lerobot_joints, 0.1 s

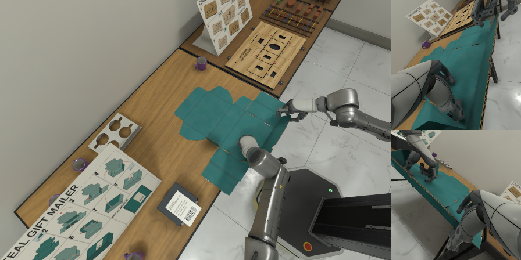R joints -15 14 -25 131 4 -61 10, 444 -162 764, 20 16 -97, 93 29 24, 30, tips 14 19 122, 16 83 124, 7 47 80, -11 44 71. L joints 40 45 -78 115 22 -50 46, 512 70 736, -1 1 -100, -70 72 1, 28, tips 15 -19 122, 17 -80 122, 7 -47 80, -10 -44 71. Torso joints 719. Base. Camera 528 393 1548, 27 -31 -91, -81 -58 -4
{"right_j1.pos": -15.0, "right_j2.pos": 14.4, "right_j3.pos": -25.1, "right_j4.pos": 131.2, "right_j5.pos": 4.2, "right_j6.pos": -60.7, "right_j7.pos": 10.4, "right_grip.pos": 29, "right_thumb_x.pos": 14.4, "right_thumb_y.pos": 18.5, "right_thumb_z.pos": 122.2, "right_index_x.pos": 16.3, "right_index_y.pos": 82.6, "right_index_z.pos": 123.8, "right_middle_x.pos": 6.7, "right_middle_y.pos": 47.2, "right_middle_z.pos": 80.1, "right_ring_x.pos": -10.6, "right_ring_y.pos": 43.7, "right_ring_z.pos": 71.1, "left_j1.pos": 39.7, "left_j2.pos": 45.2, "left_j3.pos": -78.1, "left_j4.pos": 115.5, "left_j5.pos": 21.7, "left_j6.pos": -50.2, "left_j7.pos": 46.0, "left_grip.pos": 27, "left_thumb_x.pos": 14.5, "left_thumb_y.pos": -19.0, "left_thumb_z.pos": 121.8, "left_index_x.pos": 16.8, "left_index_y.pos": -80.4, "left_index_z.pos": 122.1, "left_middle_x.pos": 6.7, "left_middle_y.pos": -46.9, "left_middle_z.pos": 80.0, "left_ring_x.pos": -10.4, "left_ring_y.pos": -43.9, "left_ring_z.pos": 71.4, "t1.pos": 719.2, "forward.pos": 0.0, "left.pos": 0.0, "turn_left.pos": 0.0}

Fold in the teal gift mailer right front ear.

{"right_j1.pos": -14.9, "right_j2.pos": 14.4, "right_j3.pos": -25.1, "right_j4.pos": 131.2, "right_j5.pos": 4.3, "right_j6.pos": -60.9, "right_j7.pos": 10.4, "right_grip.pos": 29, "right_thumb_x.pos": 14.3, "right_thumb_y.pos": 18.5, "right_thumb_z.pos": 122.2, "right_index_x.pos": 16.2, "right_index_y.pos": 82.7, "right_index_z.pos": 123.9, "right_middle_x.pos": 6.7, "right_middle_y.pos": 47.2, "right_middle_z.pos": 80.2, "right_ring_x.pos": -10.6, "right_ring_y.pos": 43.7, "right_ring_z.pos": 71.1, "left_j1.pos": 39.7, "left_j2.pos": 44.8, "left_j3.pos": -78.7, "left_j4.pos": 114.6, "left_j5.pos": 22.2, "left_j6.pos": -50.3, "left_j7.pos": 45.7, "left_grip.pos": 30, "left_thumb_x.pos": 14.5, "left_thumb_y.pos": -20.8, "left_thumb_z.pos": 122.9, "left_index_x.pos": 14.8, "left_index_y.pos": -87.3, "left_index_z.pos": 126.1, "left_middle_x.pos": 6.0, "left_middle_y.pos": -46.9, "left_middle_z.pos": 80.1, "left_ring_x.pos": -10.4, "left_ring_y.pos": -44.1, "left_ring_z.pos": 71.5, "t1.pos": 718.6, "forward.pos": 0.0, "left.pos": 0.0, "turn_left.pos": 0.0}
